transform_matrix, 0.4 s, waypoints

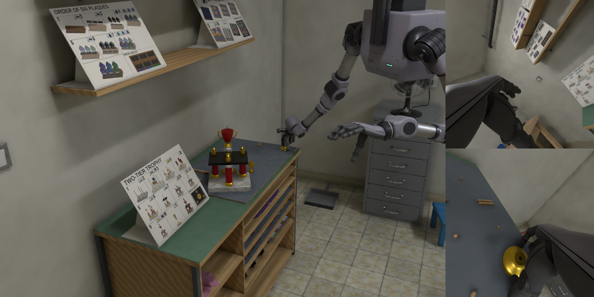R 167 -679 13, 2 2 -100, -26 -97 -2, 33, tips 14 13 114, 24 79 114, 5 43 69, -11 40 61, -27 38 56. L 421 285 427, 76 4 -65, -65 20 -74, 96, tips 15 12 123, 26 -105 124, 5 -106 125, -16 -106 122, -40 -102 103. Base. Camera 1173 1404 975, -26 -89 -38, -95 30 -4
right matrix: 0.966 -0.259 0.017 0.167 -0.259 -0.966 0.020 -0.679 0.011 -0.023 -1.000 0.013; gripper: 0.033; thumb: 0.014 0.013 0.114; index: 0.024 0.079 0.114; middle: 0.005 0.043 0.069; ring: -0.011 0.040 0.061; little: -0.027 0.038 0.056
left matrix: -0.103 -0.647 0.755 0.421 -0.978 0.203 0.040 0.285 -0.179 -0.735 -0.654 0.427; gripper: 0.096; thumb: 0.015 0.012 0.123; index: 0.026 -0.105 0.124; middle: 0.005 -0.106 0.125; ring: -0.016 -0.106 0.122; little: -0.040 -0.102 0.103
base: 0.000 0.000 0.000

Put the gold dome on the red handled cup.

right matrix: 0.966 -0.258 0.014 0.166 -0.259 -0.966 0.019 -0.678 0.009 -0.022 -1.000 0.017; gripper: 0.019; thumb: 0.016 0.019 0.113; index: 0.023 0.073 0.113; middle: 0.005 0.043 0.066; ring: -0.011 0.041 0.059; little: -0.027 0.038 0.053
left matrix: -0.103 -0.647 0.755 0.420 -0.978 0.203 0.040 0.286 -0.179 -0.735 -0.654 0.427
